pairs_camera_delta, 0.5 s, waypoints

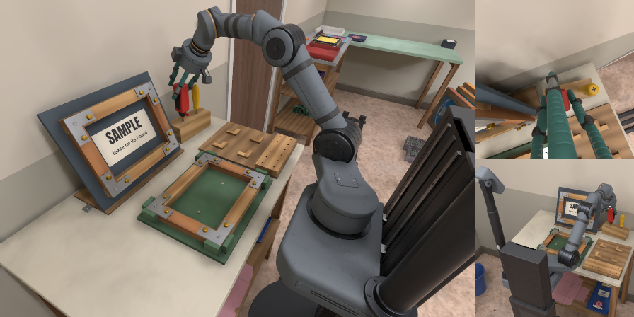R -227 -258 944, -51 44 74, 15 -80 58, 55. Base. Camera 582, 7 -78 -62

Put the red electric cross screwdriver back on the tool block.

position x=+1 y=+0 z=-1 rotation rx=-0.1 ry=+0.1 rz=-0.1 grip=+19 | base forward=+0 left=+0 turn_left=+0.0
